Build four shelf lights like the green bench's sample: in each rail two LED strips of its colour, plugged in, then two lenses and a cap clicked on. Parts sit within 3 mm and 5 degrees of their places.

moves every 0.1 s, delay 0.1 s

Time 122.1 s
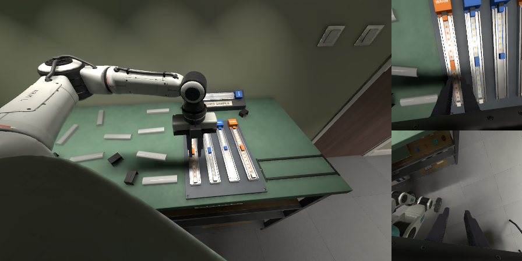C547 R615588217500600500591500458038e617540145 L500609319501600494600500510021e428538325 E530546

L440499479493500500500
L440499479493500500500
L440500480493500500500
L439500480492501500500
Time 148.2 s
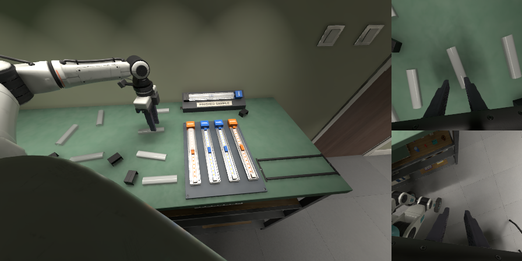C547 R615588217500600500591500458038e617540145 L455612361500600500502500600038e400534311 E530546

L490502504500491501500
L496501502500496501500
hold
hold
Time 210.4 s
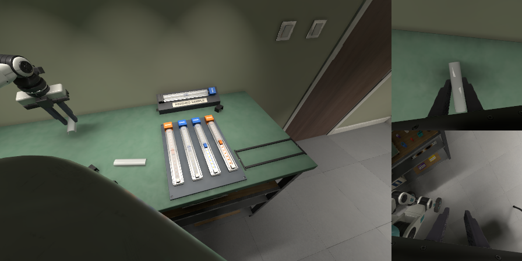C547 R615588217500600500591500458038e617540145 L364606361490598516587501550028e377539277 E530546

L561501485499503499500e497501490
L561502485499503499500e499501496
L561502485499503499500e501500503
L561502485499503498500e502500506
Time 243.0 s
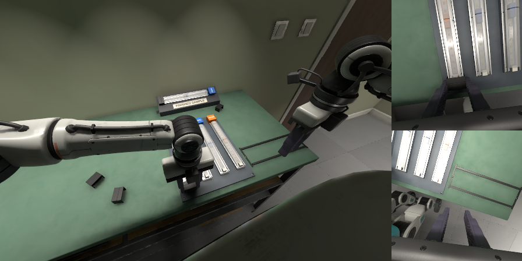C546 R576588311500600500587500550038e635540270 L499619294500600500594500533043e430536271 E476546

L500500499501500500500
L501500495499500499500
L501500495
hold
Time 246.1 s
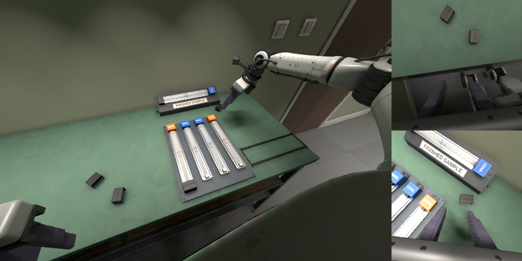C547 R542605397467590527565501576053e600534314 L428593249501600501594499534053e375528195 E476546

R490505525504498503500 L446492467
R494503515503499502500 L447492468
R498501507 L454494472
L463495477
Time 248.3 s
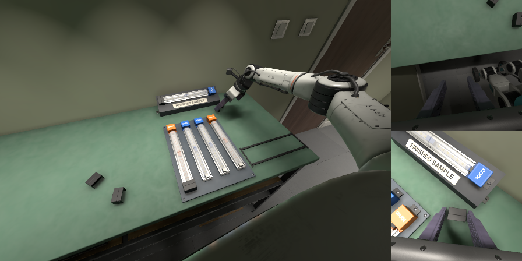C547 R536619409460587530560500580053e587544319 L394588228500600500594500534053e386538155 E476546

hold
R500500500500500500490
R500500500500500500490
R500500500500500500490
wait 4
R500493500
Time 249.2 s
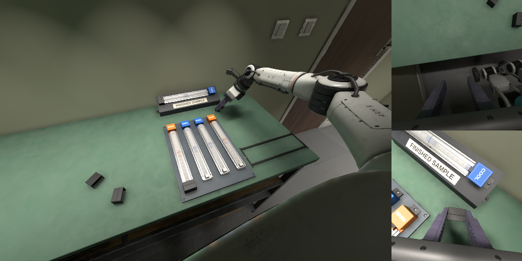C547 R536619409460587530560500580043e587544319 L394588228500600500594500534053e386538155 E476546

R500483499500499500500
R501472494500496500500
R501466487500491500500
R501468474500481500500
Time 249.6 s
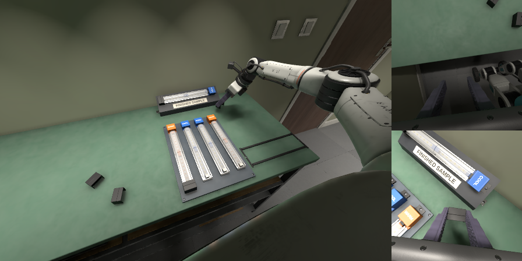C547 R536610407459587529557500582043e590541319 L394588228500600500594500534053e386538155 E476546

R501474461499472500500
R502484452499467500500
R502492448499465500500
R503497446499463500500e514498491
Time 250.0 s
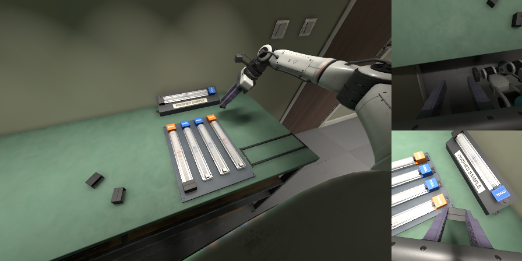C547 R537601390451587510518499598043e598537315 L394588228500600500594500534053e386538155 E476546

R504500446499463500500e509499495
R504501446499463500500e507500496
R505501446499463500500e506500496
R506501447499463500500e505501496
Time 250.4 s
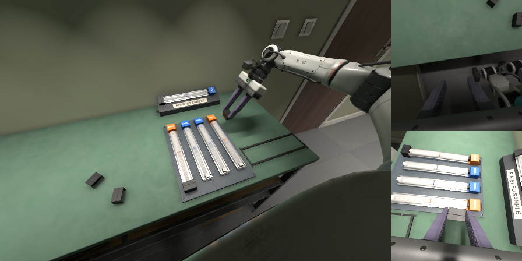C547 R539600367454587483464499593043e604537311 L394588228500600500594500534053e386537155 E476546

R507501447499463500500e504500497 Le500503500
R508501447499463500500e503498499
R508500448499463500500
R508500449499463500500
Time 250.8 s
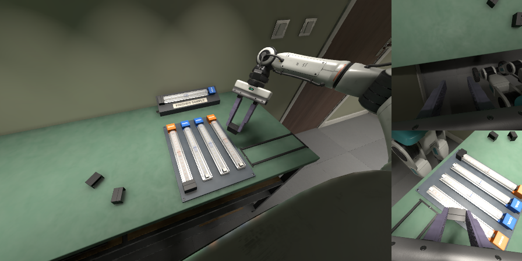C547 R543600344469587461420499560043e607536309 L394588228500600500594500534053e386538155 E476546

R509501449499463499500
R509502451499463499500
R509504452499463500500
R509510454499465500500
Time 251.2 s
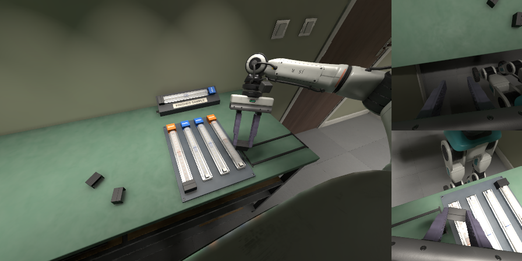C547 R547601322496587451400500509043e608536308 L394588228500600500594500534053e386538155 E476546

R509516458499468500500
R506520471499478500500
R503522485499488500500e497505502
R501518494e497502502
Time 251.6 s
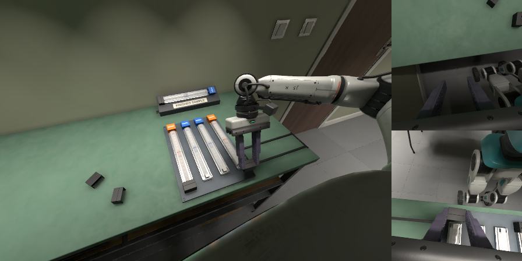C547 R550608307516587452405500468043e608539309 L394588228500600500594500534053e386538155 E476546

R500511498500499500500
R499505501
hold
R500500500
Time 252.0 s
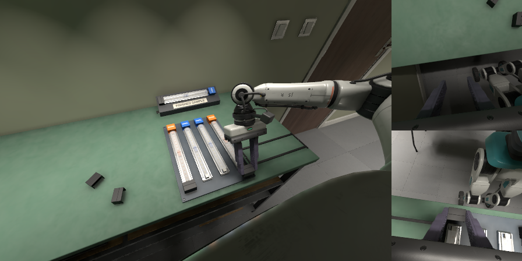C547 R550612306517586453406500466043e607540309 L394588228500600500594500534053e386538155 E476546

hold
R500501500
R500505501
R500509502
R500509502
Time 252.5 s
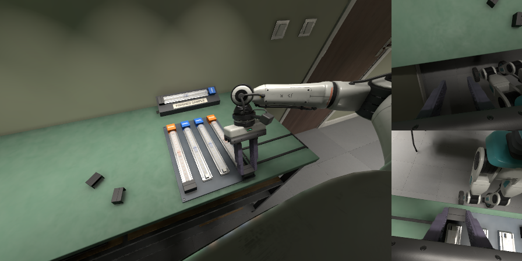C547 R550614306517586453406500466043e607540309 L394588228500600500594500534053e386538155 E476546

R500508501501500500500
R499506502
R498504504
R498502506
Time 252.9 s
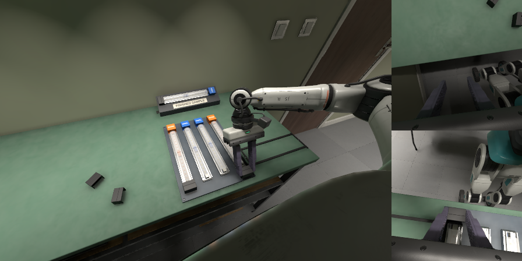C547 R550617307517587453406500466043e606541310 L394588228500600500594500534053e386538155 E476546

R497501509
R496501511
R496501512502501501500
R496501512503500501500
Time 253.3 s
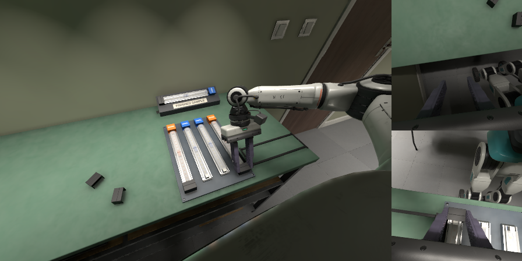C547 R549617310517586452406500466043e604542311 L394588228500600500594500534053e386538155 E476546

R495501515504500501500
R495501517505501502500
R494501518506501502500
hold
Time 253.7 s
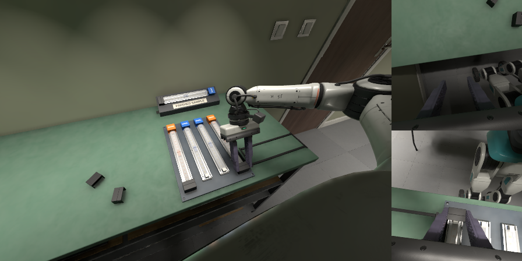C546 R549617312517586452406500466043e603542313 L394588228500600500594500534053e386538156 E476546

R495502517
R497501511504501501500
R499501505503501501500
R500501500501500500500
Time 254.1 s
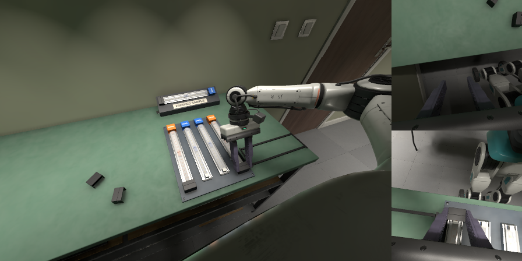C546 R549617311517586452406500466043e603542312 L394588228500600500594500534053e386538155 E476546

R501501496500500500500
R502501496
hold
L500500500
hold
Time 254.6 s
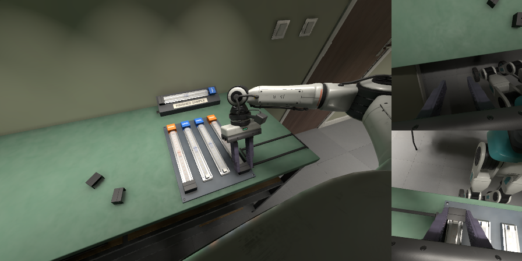C547 R549617310517586452406500466043e604542311 L394588228500600500594500534053e386538155 E476546

R502501496500501500510
R501501498
R500501500501500500500
L500500499
hold
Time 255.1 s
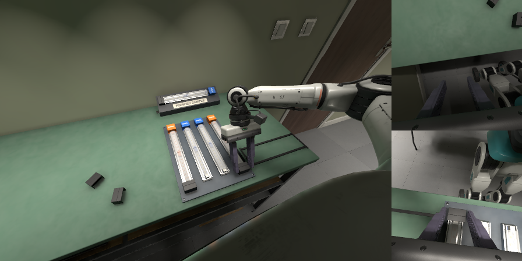C547 R549617311517587453406500466053e604542311 L393588228500600500594500534053e386538155 E476546

hold
hold
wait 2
R499492500
R495484499500502500500
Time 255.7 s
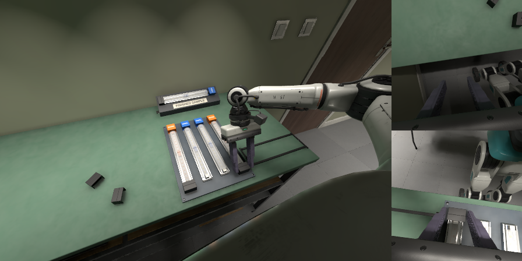C547 R549617311517587453406500466053e604542311 L393588228500600500594500534053e386538155 E476546

R480480496502509501500
R463479492505516501500e493492505
R449485489507522501500e486492509 L500500500
R442493487507525501500e482494511
